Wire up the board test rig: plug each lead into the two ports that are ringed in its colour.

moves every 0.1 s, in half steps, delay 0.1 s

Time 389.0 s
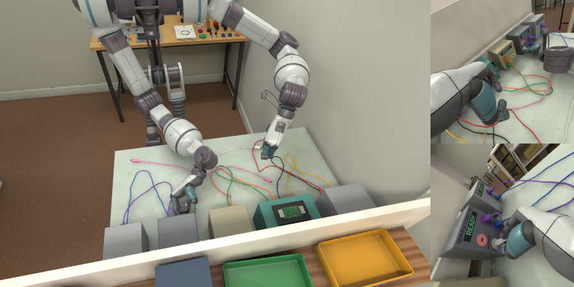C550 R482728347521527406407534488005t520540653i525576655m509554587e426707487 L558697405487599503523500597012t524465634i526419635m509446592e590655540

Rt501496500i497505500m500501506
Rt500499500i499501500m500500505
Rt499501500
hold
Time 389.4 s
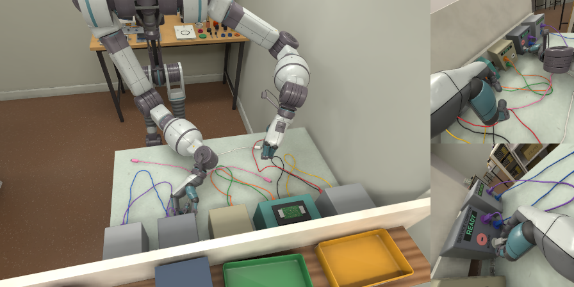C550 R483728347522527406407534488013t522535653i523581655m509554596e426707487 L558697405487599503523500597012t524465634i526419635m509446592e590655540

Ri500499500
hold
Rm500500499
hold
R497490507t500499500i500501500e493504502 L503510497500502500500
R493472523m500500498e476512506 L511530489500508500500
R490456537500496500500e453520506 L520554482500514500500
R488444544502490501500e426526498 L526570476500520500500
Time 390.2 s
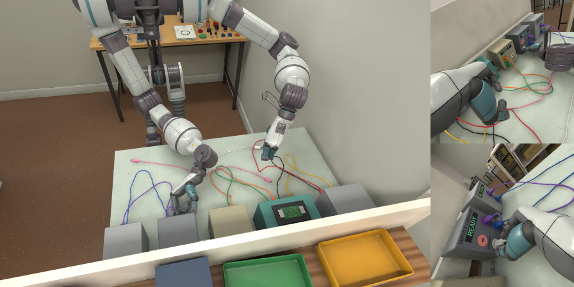C550 R482725349522527406407534488013t521535653i523581655m509554595e424708487 L559700404487599504525500597012t524465634i526419635m509446592e590657539

R486438544503482503500e407526487 L529580473500524500500
R486434537503476503500i500501500e394520469 L533588470500528500500
R486432531503474503500e389512454 L535586468500526500500
R488430527505472504500e396502448 L535578468498524499500
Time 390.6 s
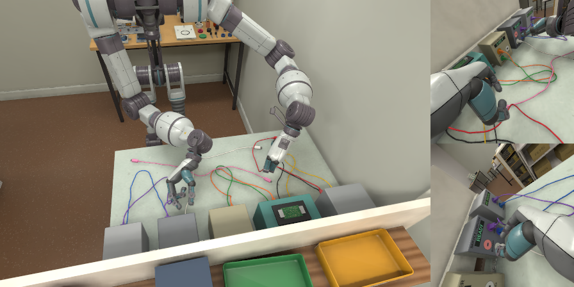C550 R480714358531529409408533479013t521534653i523581655m509554594e407713486 L565715399487599506540500592012t524465634i526419635m509446592e585664531

R489432530505472504500e413500463 L532562471498518499500
R488432532505472504500e432502483 L528546476498512499500
R488436538504470506500e439504497 L519528484
R483440545502472505500e440504501 L512514492501502498500
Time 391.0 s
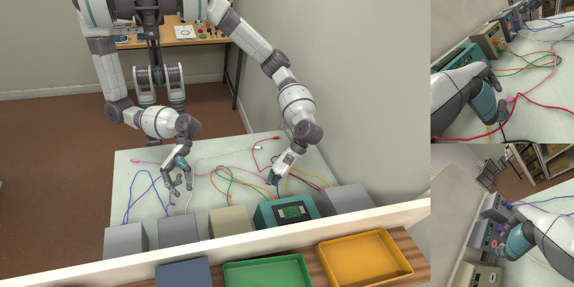C550 R478701364546533418412531464013t521535653i523582655m509554594e390714478 L571729393487599507552501585012t524465634i526419635m509446592e580670521

R480450552502472505500e435502503
R478462558502472505500e431502508 L501500498
R479472563502472507500e427502513
R478480564502472507500e423500516 L500500500
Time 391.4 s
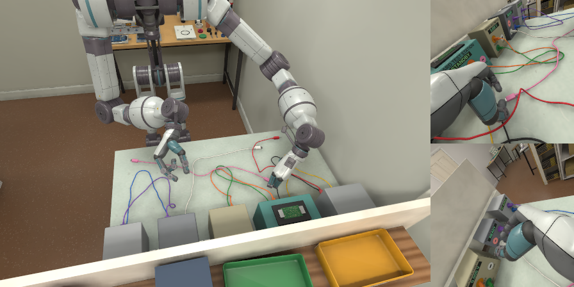C550 R475690375560537429420529448013t521535653i523582655m509554594e377714479 L572731392488599508553500585012t524465634i526419635m509446592e579670519

R477490566502472505500e431502532
R477496566500472504500e432502539
R479500569500472506500e426498532
R479500569500472506500e418490520
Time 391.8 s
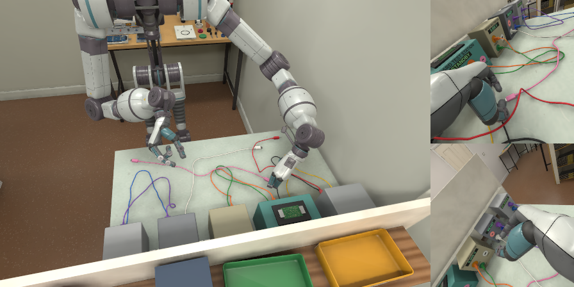C550 R471688389571540442430527434013t521535653i523582655m509554593e363715485 L572731392488599508553500585012t524465634i526419635m509446592e580670519

R477504566500472506500e413482516
R478510564500472506500e410478518
R479522563500472506500e408474517
R482532559498472506500e406470516
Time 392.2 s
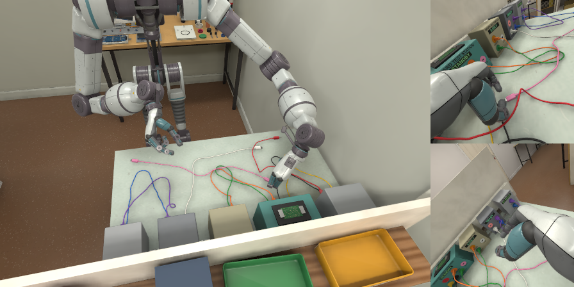C550 R467689403578544456443523421013t521535653i523582655m509554593e347712489 L572730392488599508553500585012t524465634i526419635m509446592e580670519

R484546549498472506500
R485554539498472506500
R489558530499478504500
R492554521499488502500e456480514
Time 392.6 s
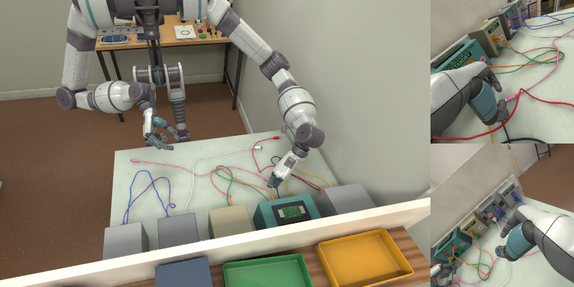C550 R464697414583547470458520412013t521535653i523582655m509554593e329706492 L572730392488599508553500585012t524465634i526419635m509446592e580670519

R497540514499494502500e477490511
R500520506
hold
hold
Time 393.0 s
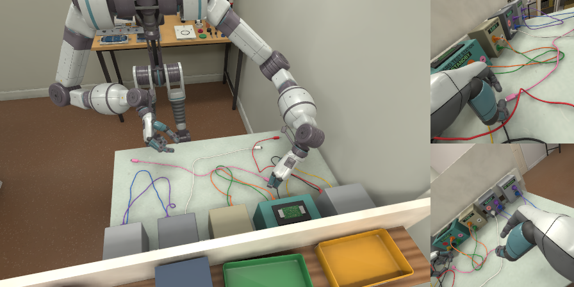C550 R463705418584548475463519409013t521535653i523582655m509554593e323703495 L572731392488599508553500585012t524465634i526419635m509446592e580670519

hold
L508508496
R500500500 L515516493500498500500
L518522492
L515524493
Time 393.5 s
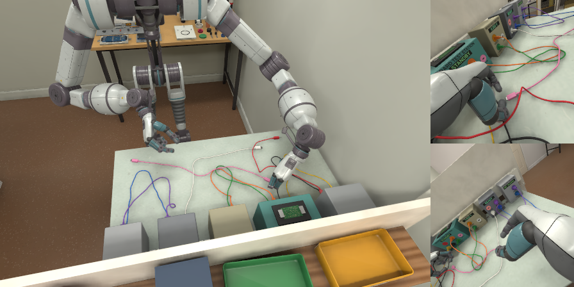C550 R463705418584548475463519409013t521535653i523582655m509554593e323703495 L574732392488599508553500585012t524465634i526419635m509446592e579671518

L508524496
L500522500
L494512504
L489504507
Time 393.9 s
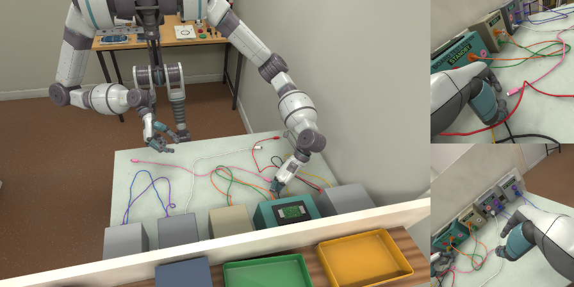C550 R463705418584548475463519409013t521535653i523582655m509554593e323703495 L576736391488599508552500585012t524465634i526419635m509446592e578672516

L486502510
L481502512
L481502512
L481502510
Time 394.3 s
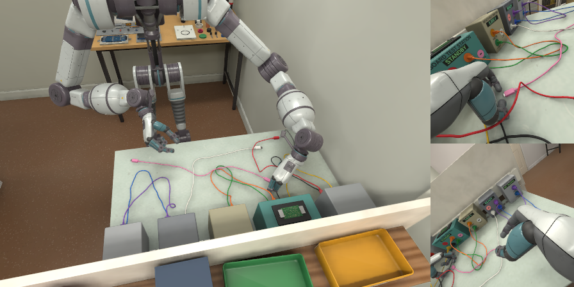C550 R463705418584548475463519409013t521535653i523582655m509554593e323703495 L573737392488599508552500585011t524464633i526419635m509446592e578672519

L489504507
L495506502
Lt500501500
Lt500499500i500503500
Lt500497500i500505500
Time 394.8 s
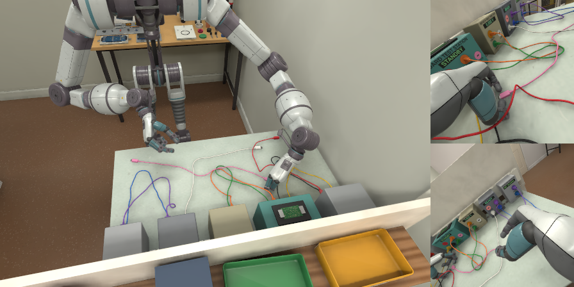C550 R463705418584548475463519409013t521535653i523582655m509554593e323703495 L571737394488599507552500585011t524464633i526419635m509446592e578673521

Lt500496500
Li500504501
Li500504501
Lt500498501i500504501
